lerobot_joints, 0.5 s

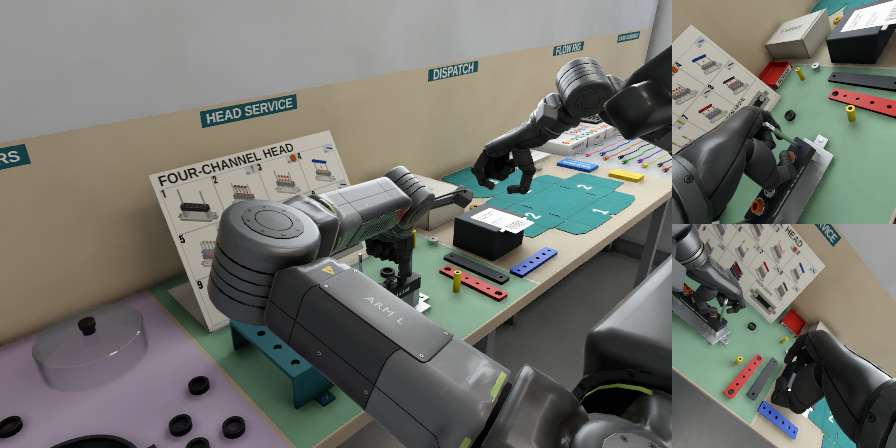R joints 116 69 -74 120 87 -87 42, 441 -269 1052, 1 0 -100, 98 17 1, 12, tips 17 28 107, 18 66 108, 6 43 74, -10 41 66, -22 39 59. L joints 115 14 -102 95 75 -55 61, 520 -85 930, -2 -8 -100, -86 50 -2, 9, tips 17 -30 103, 17 -66 108, 6 -43 74, -10 -40 66, -22 -39 59. Torso joints 198. Base. Camera -2 487 1390, 70 -57 -43, -65 -76 -4
{"right_j1.pos": 115.8, "right_j2.pos": 68.9, "right_j3.pos": -74.2, "right_j4.pos": 120.5, "right_j5.pos": 86.9, "right_j6.pos": -87.0, "right_j7.pos": 42.5, "right_grip.pos": 12, "right_thumb_x.pos": 17.5, "right_thumb_y.pos": 27.7, "right_thumb_z.pos": 106.7, "right_index_x.pos": 17.6, "right_index_y.pos": 65.8, "right_index_z.pos": 107.7, "right_middle_x.pos": 6.4, "right_middle_y.pos": 43.2, "right_middle_z.pos": 74.1, "right_ring_x.pos": -9.9, "right_ring_y.pos": 40.5, "right_ring_z.pos": 65.8, "right_little_x.pos": -21.6, "right_little_y.pos": 38.7, "right_little_z.pos": 59.2, "left_j1.pos": 115.3, "left_j2.pos": 14.4, "left_j3.pos": -102.2, "left_j4.pos": 95.1, "left_j5.pos": 75.5, "left_j6.pos": -54.5, "left_j7.pos": 61.2, "left_grip.pos": 10, "left_thumb_x.pos": 17.1, "left_thumb_y.pos": -30.4, "left_thumb_z.pos": 103.4, "left_index_x.pos": 17.5, "left_index_y.pos": -66.1, "left_index_z.pos": 107.9, "left_middle_x.pos": 6.5, "left_middle_y.pos": -43.3, "left_middle_z.pos": 74.0, "left_ring_x.pos": -9.7, "left_ring_y.pos": -40.5, "left_ring_z.pos": 66.0, "left_little_x.pos": -21.6, "left_little_y.pos": -39.2, "left_little_z.pos": 59.4, "t1.pos": 197.9, "forward.pos": 0.0, "left.pos": 0.0, "turn_left.pos": 0.0}

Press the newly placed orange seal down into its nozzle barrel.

{"right_j1.pos": 116.4, "right_j2.pos": 68.8, "right_j3.pos": -73.8, "right_j4.pos": 120.6, "right_j5.pos": 87.3, "right_j6.pos": -87.6, "right_j7.pos": 42.7, "right_grip.pos": 12, "right_thumb_x.pos": 17.5, "right_thumb_y.pos": 27.9, "right_thumb_z.pos": 106.6, "right_index_x.pos": 17.3, "right_index_y.pos": 65.0, "right_index_z.pos": 107.6, "right_middle_x.pos": 6.4, "right_middle_y.pos": 43.2, "right_middle_z.pos": 74.2, "right_ring_x.pos": -9.9, "right_ring_y.pos": 40.7, "right_ring_z.pos": 65.2, "right_little_x.pos": -21.4, "right_little_y.pos": 38.8, "right_little_z.pos": 59.2, "left_j1.pos": 121.1, "left_j2.pos": 15.4, "left_j3.pos": -100.9, "left_j4.pos": 94.6, "left_j5.pos": 81.8, "left_j6.pos": -57.8, "left_j7.pos": 60.0, "left_grip.pos": 16, "left_thumb_x.pos": 17.2, "left_thumb_y.pos": -25.0, "left_thumb_z.pos": 109.3, "left_index_x.pos": 17.2, "left_index_y.pos": -66.2, "left_index_z.pos": 107.8, "left_middle_x.pos": 6.5, "left_middle_y.pos": -43.3, "left_middle_z.pos": 74.2, "left_ring_x.pos": -9.7, "left_ring_y.pos": -40.5, "left_ring_z.pos": 66.2, "left_little_x.pos": -21.4, "left_little_y.pos": -39.2, "left_little_z.pos": 59.4, "t1.pos": 195.8, "forward.pos": 0.1, "left.pos": 0.0, "turn_left.pos": 0.0}
